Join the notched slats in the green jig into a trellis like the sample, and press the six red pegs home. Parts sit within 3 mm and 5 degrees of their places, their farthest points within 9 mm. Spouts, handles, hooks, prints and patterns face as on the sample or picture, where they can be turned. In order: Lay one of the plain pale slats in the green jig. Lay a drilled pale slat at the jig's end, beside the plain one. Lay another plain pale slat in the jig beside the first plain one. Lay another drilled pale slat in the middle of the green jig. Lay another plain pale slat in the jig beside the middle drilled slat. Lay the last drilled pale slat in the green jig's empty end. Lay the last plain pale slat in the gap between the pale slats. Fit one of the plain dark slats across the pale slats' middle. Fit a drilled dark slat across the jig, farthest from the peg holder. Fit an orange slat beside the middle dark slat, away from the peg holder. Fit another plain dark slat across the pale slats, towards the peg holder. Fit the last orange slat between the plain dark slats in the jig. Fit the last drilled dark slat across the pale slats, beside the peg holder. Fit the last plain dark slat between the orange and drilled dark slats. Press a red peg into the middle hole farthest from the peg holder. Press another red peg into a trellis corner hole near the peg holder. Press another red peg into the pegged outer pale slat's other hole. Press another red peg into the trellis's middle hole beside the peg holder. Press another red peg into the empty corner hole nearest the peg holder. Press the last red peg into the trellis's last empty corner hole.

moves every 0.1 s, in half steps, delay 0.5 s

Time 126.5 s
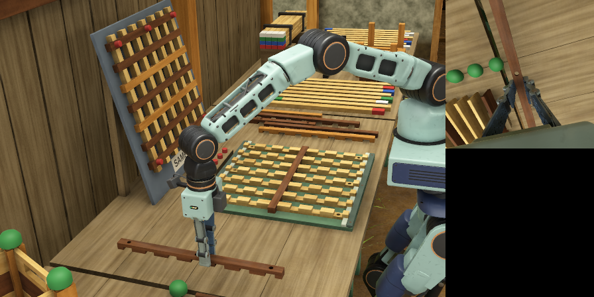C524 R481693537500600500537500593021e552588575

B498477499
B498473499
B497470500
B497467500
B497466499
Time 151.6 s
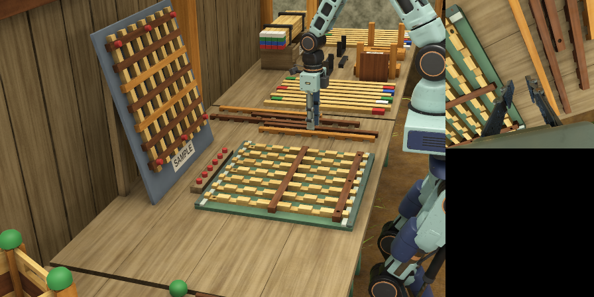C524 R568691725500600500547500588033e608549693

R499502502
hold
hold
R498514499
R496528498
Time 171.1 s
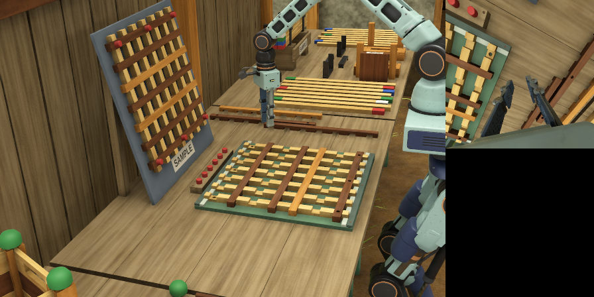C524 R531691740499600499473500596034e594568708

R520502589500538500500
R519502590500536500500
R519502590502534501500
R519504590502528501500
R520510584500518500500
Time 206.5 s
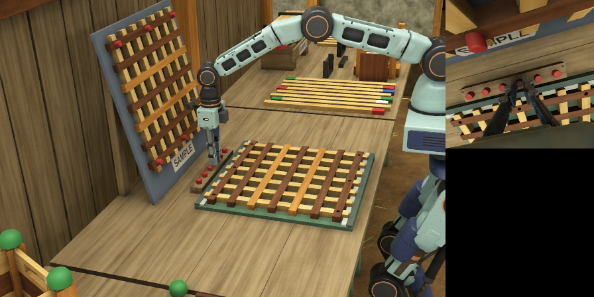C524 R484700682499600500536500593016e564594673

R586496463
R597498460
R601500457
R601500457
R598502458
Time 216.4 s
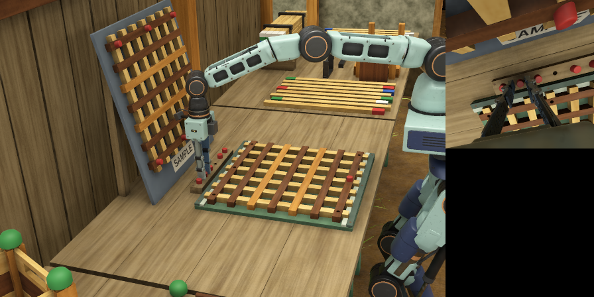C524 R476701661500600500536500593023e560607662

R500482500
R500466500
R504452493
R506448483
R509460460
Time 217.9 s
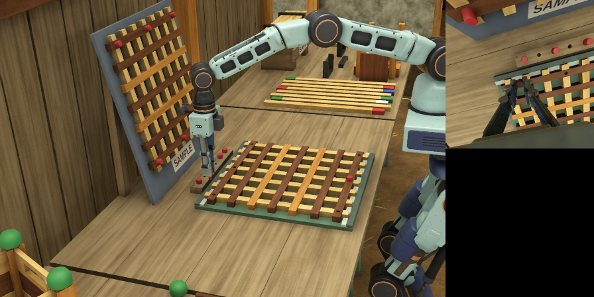C524 R482689635500600500536500593016e565593648

hold
hold
R500504500
R497508501
R497510501
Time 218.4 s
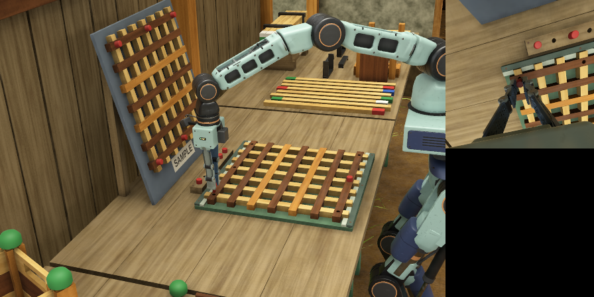C524 R484693628500600500536500593016e565595646

R499510502
R502514501
R500516500
hold
hold
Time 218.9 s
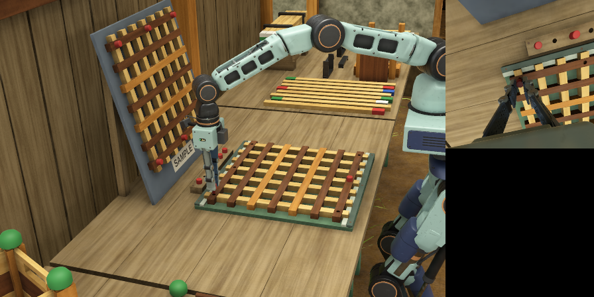C524 R483694628500600500536500593016e564596646

hold
R500510500
R500516500
R500518500
R500520500
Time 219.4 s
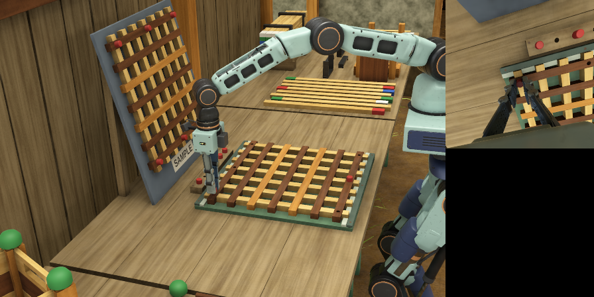C524 R483697628500600500536500593016e564597646

R500524500
R500522500
R500522500
hold
hold
R500514500
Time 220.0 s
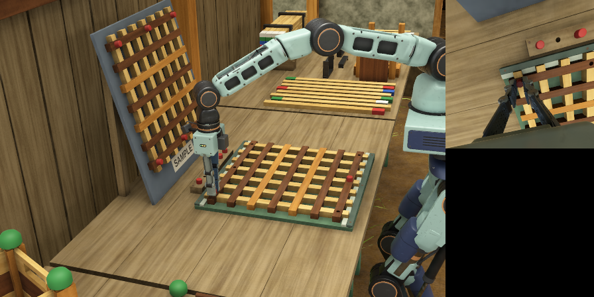C524 R483699628500600500536500593016e564599646

R500506500
R500498500
R500494500
R500492500
hold
hold
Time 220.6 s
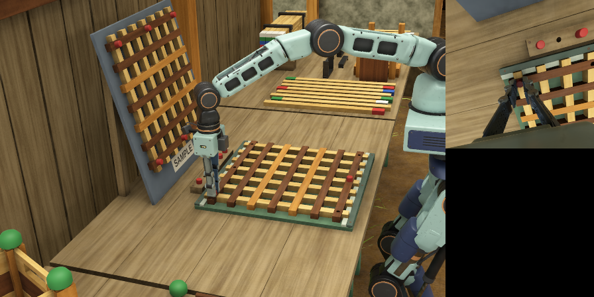C524 R483699628499600500536500593016e564598646

hold
R500502500
R500508500500500500512
hold
R500504500
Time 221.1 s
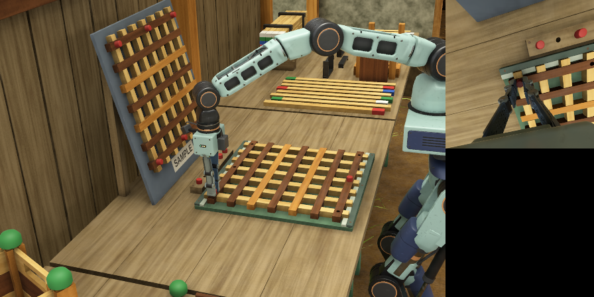C524 R483698628500600500536500593016e564598646

hold
R500500500
R500488500
R500472500
R502464501
R502466501
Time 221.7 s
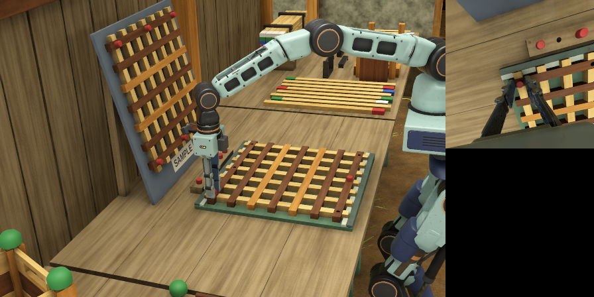C524 R483699628500600500536500593028e564598646

R500480500
hold
hold
R500500500
hold
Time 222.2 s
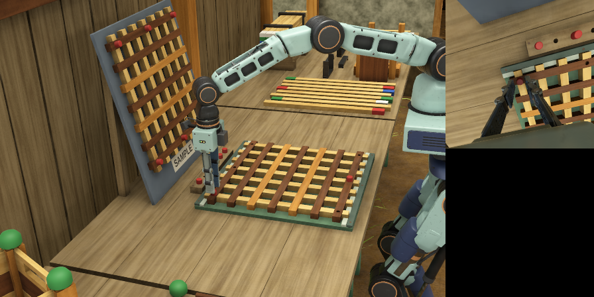C524 R483693628500600500536500593028e565594646

B500502500
B499507500
B497513500
B495520499
B494525499
B494529499
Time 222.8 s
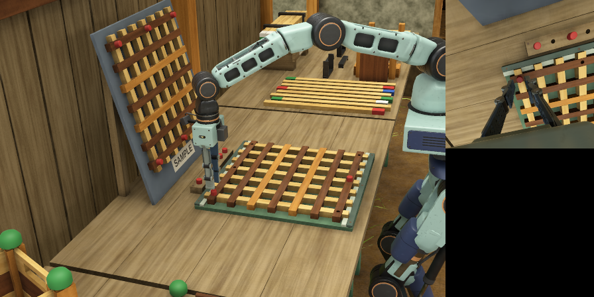C524 R483692628500600500536500593028e565594646

B493532499
B493534499
B493533500
B493531500
B494527499
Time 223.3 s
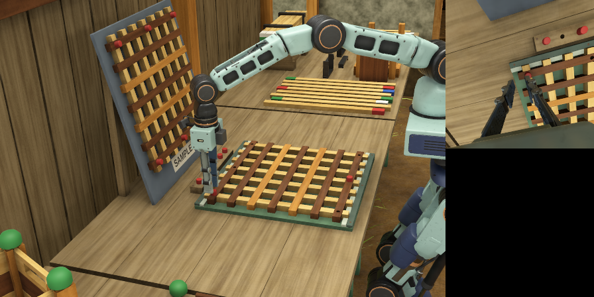C524 R482692619500600500536500593028e563594635

B495523499
B496517499
B498510500
hold
hold
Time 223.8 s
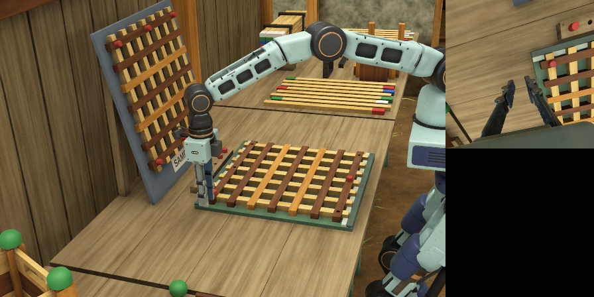C524 R479692601500600500536500593028e560594617

hold
hold
hold
R500488500
R500478504
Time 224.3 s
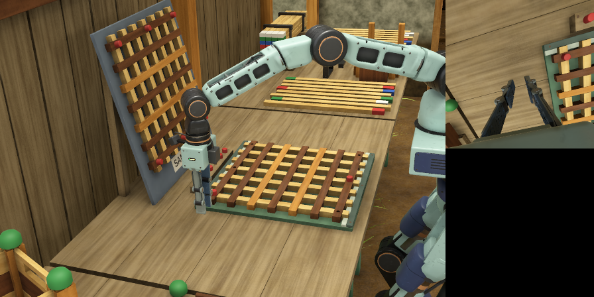C524 R478692595500600500536500593028e560594612

R497482519
R496496538
R492500568
R489500591
R488500604
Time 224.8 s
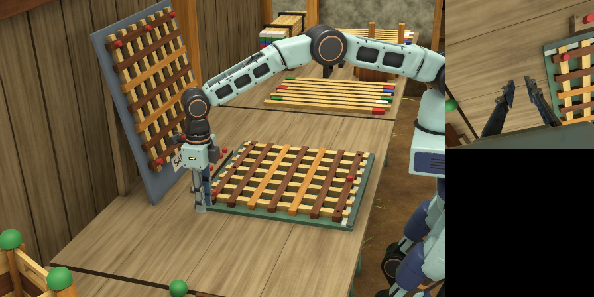C524 R478690595500600500536500593028e560593613

R488502608
R488500608
R488500608
R488504606
R489510596
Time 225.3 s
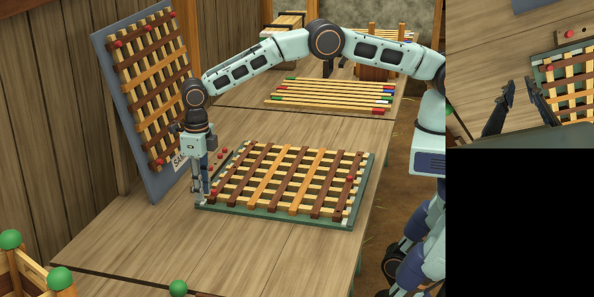C524 R476689612500600500536500593028e559592623

R491516574
R494518546
R496512521
R499504506
hold
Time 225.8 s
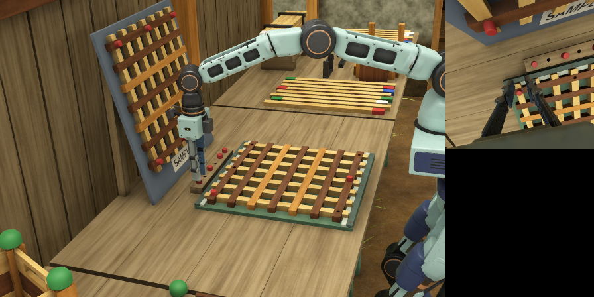C524 R473689641500600500536500593028e558598637

hold
R500518500
R499538502500498500500
R499544502
R500536500
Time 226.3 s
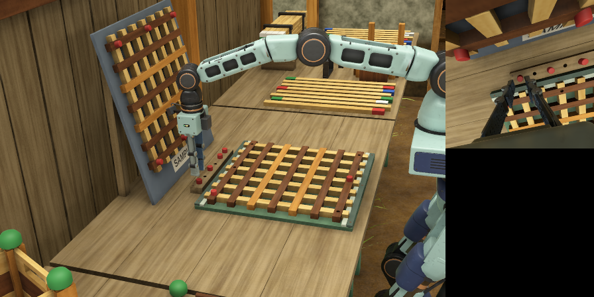C524 R472692650500600500536500593028e557602640

R501520498
hold
R500500500
R500498500500500500480
hold
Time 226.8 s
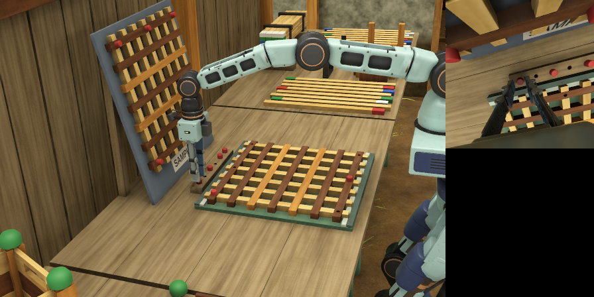C524 R471699651500600500536500593028e556607640

hold
hold
hold
hold
R500498500
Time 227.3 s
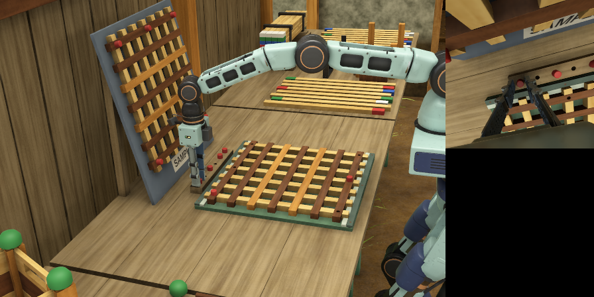C524 R472701650500600500536500593023e556607640

R500482500
R502462501
R509448496
R520444488
R542462474
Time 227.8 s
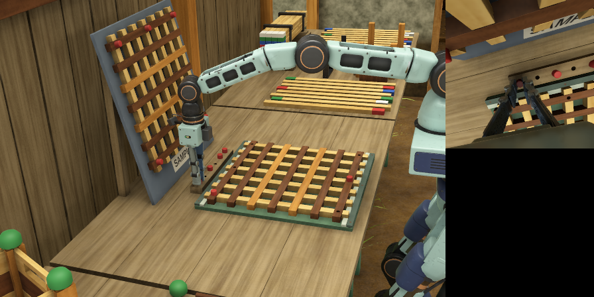C524 R472701650500600500536500593016e556607640

R566482464
R584494455
R593498449
R596500448
R597502446
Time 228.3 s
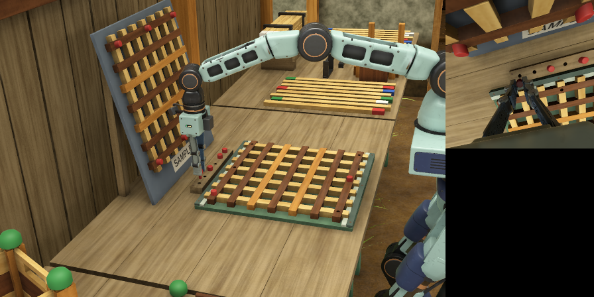C524 R475690649499600500536500593016e560592639

R600502445
R597502446
R596500448
R596500448
R594500447
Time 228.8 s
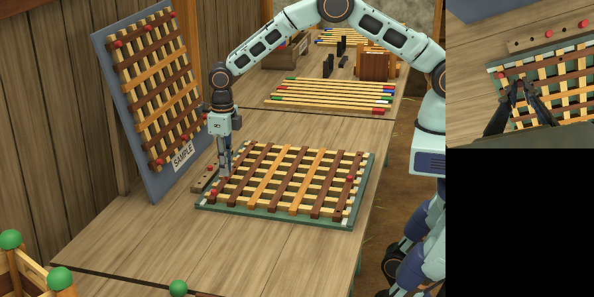C524 R498688635498600500536500593016e573567632

R595502445
R594500447
R596500448
R593500449
R593502449
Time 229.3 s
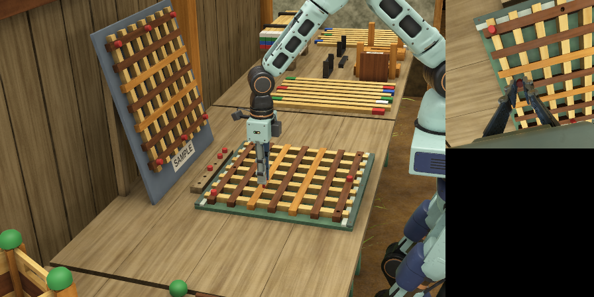C524 R524689621499600500536500593016e586553625

R589506449
R582510454
R562516466
R538520479
R517514489
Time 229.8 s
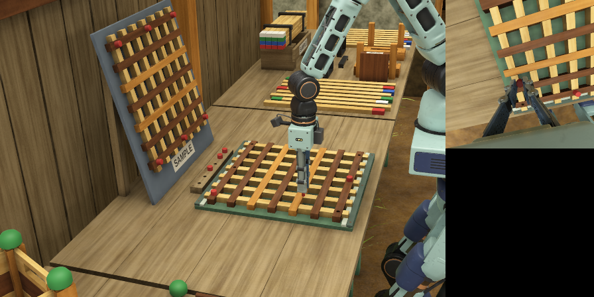C524 R551689606499600500536500593016e599545617

hold
R500500500
hold
hold
R498504499
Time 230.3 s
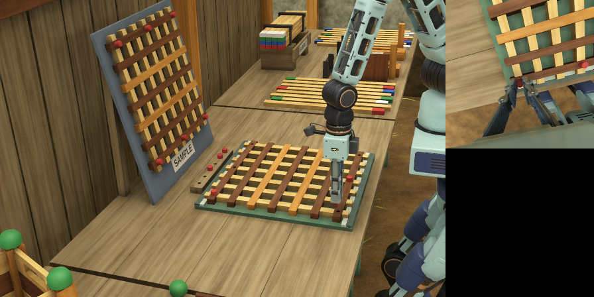C524 R567693596500600500536500593016e603544612

R498508499
R498510499
R500510500
R500512500
R500514500
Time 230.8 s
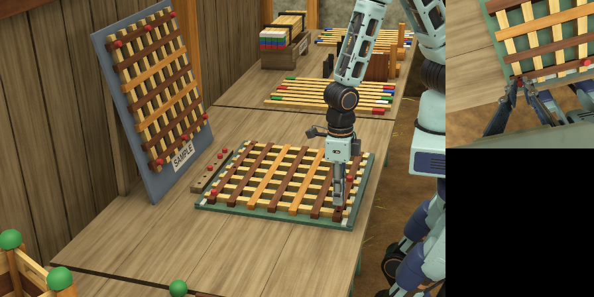C524 R568693596500600500536500593016e602544612

hold
R500504500
hold
hold
R500510500
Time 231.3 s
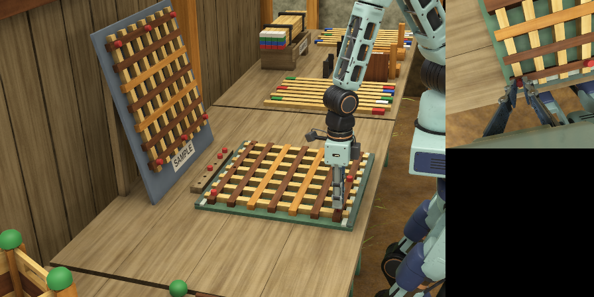C524 R567696596500600500536500593016e600546611

R500516500
R500518500
R500518500
R500520500
R500518500
hold
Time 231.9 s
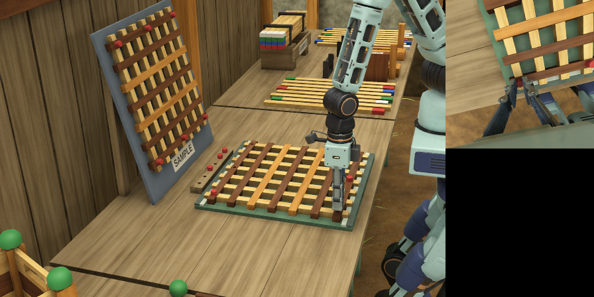C524 R567698596500600500536500593016e598547610

hold
hold
R500510500
R500504500
R500498500
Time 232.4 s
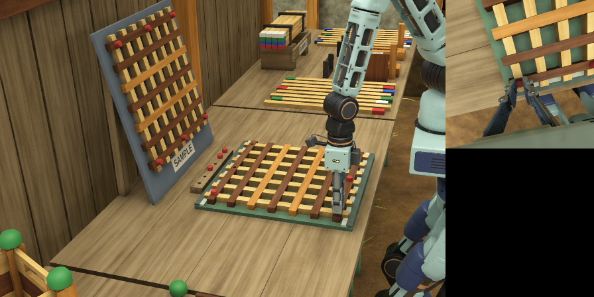C524 R567699596500600500536500593016e597548609

R500492500
hold
hold
hold
R500504500
R500508500500500500512
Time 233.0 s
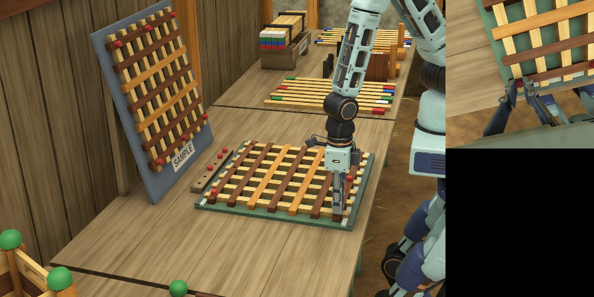C524 R567699596500600500536500593016e597547610

R500506500
hold
hold
R500500500
R500486500
